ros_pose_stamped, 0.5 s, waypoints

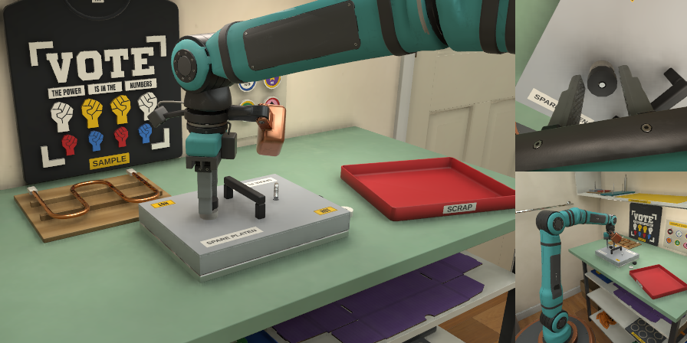R 678 178 75, 0 0 -100, 78 -63 0, 41. Camera -69 590 432, 78 -53 -34, -56 -83 2
pose: {position: {x: 0.6782, y: 0.1779, z: 0.0754}, orientation: {x: 0.902, y: 0.431, z: 0.002, w: 0.001}}
gripper: {position: 0.0408}

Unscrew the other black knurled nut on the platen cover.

pose: {position: {x: 0.6787, y: 0.1776, z: 0.0759}, orientation: {x: 0.797, y: 0.604, z: 0.002, w: 0.001}}
gripper: {position: 0.0000}
